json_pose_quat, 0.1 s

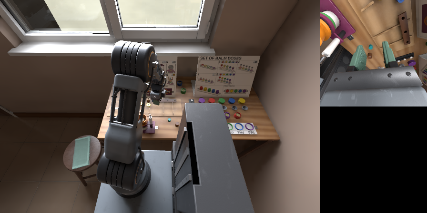R -32 -434 882, 0 0 -100, -30 -95 0, 40. Base. Head -89 54. Camera -59 94 1547, 1 -58 -81, -100 -2 0
{"arm": {"position": [-0.032, -0.434, 0.882], "rotation": [0.002, -0.988, 0.153, 0.000], "gripper": 0.040}, "base": [0.000, 0.000, 0.000], "head": [-1.550, 0.948]}

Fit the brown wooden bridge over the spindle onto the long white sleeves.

{"arm": {"position": [-0.048, -0.479, 0.853], "rotation": [-0.003, -0.997, 0.079, 0.000]}}
